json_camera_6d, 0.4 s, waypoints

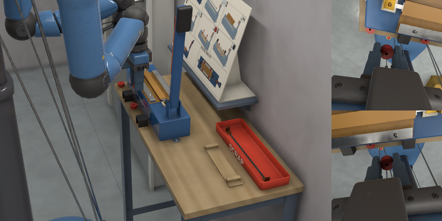R -91 -82 1746, -1 85 53, 39 49 -78, 23. L -141 -161 1871, -1 85 53, 35 50 -79, 23. Base. Camera 974, 0 -85 -53
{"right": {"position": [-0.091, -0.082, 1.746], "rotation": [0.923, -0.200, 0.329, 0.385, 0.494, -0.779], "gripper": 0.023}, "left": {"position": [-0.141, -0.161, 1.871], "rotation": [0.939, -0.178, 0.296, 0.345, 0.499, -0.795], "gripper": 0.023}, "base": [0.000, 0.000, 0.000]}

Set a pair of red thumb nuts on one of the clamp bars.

{"right": {"position": [-0.081, -0.082, 1.745], "rotation": [0.551, -0.440, 0.709, 0.835, 0.293, -0.467], "gripper": 0.013}, "left": {"position": [-0.130, -0.158, 1.865], "rotation": [0.871, -0.255, 0.420, 0.491, 0.465, -0.737], "gripper": 0.013}, "base": [0.000, 0.000, 0.000]}
